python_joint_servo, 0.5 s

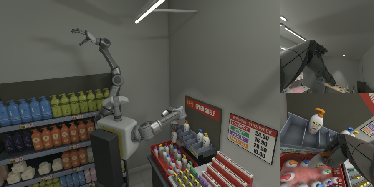R joints 90 44 -96 74 -109 88 -64, 707 -234 1010, -3 2 -100, 39 -92 -3, 18, tips 16 33 134, 25 67 135, 6 67 135, -11 46 60. L joints 151 15 62 58 143 -57 70, 61 357 2043, -63 76 -17, 57 29 -77, 104, tips 9 10 133, 25 -112 135, 6 -113 135, -11 -113 131. Torso joints 799. Base. Camera -729 -760 1855, 81 54 -25, 54 -84 -7
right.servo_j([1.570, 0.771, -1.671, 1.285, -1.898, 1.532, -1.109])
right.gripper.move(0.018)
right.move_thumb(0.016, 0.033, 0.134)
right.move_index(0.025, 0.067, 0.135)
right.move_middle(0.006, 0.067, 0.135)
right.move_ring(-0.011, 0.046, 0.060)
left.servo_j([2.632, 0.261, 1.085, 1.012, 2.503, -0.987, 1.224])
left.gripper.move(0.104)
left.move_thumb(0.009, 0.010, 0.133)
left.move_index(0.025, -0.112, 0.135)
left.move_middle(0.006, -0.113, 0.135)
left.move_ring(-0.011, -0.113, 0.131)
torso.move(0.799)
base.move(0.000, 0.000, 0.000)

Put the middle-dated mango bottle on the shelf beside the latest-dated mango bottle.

right.servo_j([1.661, 0.667, -1.637, 0.872, -1.864, 1.563, -1.404])
right.gripper.move(0.003)
right.move_thumb(0.016, 0.054, 0.126)
right.move_index(0.023, 0.055, 0.131)
right.move_middle(0.006, 0.058, 0.131)
